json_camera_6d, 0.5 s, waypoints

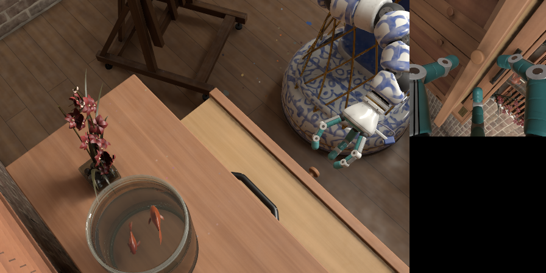R 307 44 1211, -61 75 23, -44 -8 -90, 63, tips 0 -39 146, 34 20 147, -34 20 147. Camera 1983, -7 -45 -89
{"arm": {"position": [0.307, 0.044, 1.211], "rotation": [0.657, 0.651, -0.379, -0.436, -0.082, -0.896], "gripper": 0.063, "thumb": [0.000, -0.039, 0.146], "index": [0.034, 0.020, 0.147], "middle": [-0.034, 0.020, 0.147]}}

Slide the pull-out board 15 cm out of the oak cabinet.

{"arm": {"position": [0.327, 0.020, 1.203], "rotation": [0.652, 0.657, -0.378, -0.436, -0.084, -0.896], "gripper": 0.062, "thumb": [0.000, -0.039, 0.146], "index": [0.034, 0.020, 0.146], "middle": [-0.034, 0.020, 0.146]}}
